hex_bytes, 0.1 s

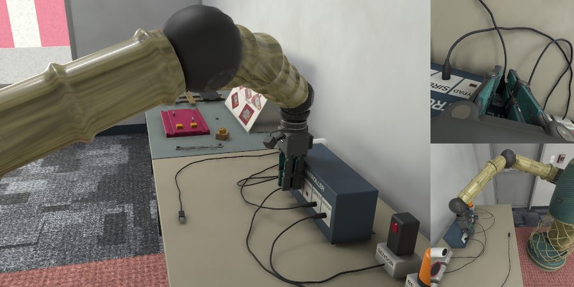R 192 490 953, 0 100 0, -21 0 98, 15. Base. Camera 557, 0 37 93, 100 1 0

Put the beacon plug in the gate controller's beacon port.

800800800800800800ADF800800800
